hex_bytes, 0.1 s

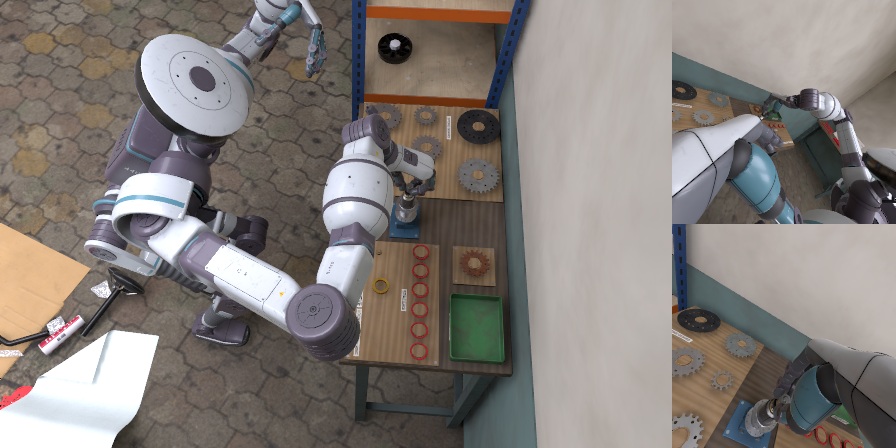R 158 1360 845, -1 100 2, 99 1 -14, 6, tips 21 39 153, 33 65 154, 9 67 154. L -150 1190 1128, -52 32 -79, -86 -20 48, 119, tips 21 14 152, 30 -130 154, 6 -130 154. Base. Camera 2341, -2 88 48, 100 2 0

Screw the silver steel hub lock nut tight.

8008008007FA804A2BFFF80280D7FC8008008008057F17F6800800800800800800000800800800800800800800800800800800800
